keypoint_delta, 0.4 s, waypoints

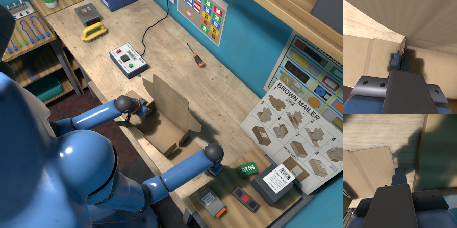R 164 1176 383, 2 100 1, 73 -1 -68, 0. L -115 1148 685, 36 85 38, 73 0 -68, 6. Base. Camera 1188, 0 87 50, 100 0 0

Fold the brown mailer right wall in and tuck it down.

R494501505498500505504501499 L501508502491503501500503492 B500500500
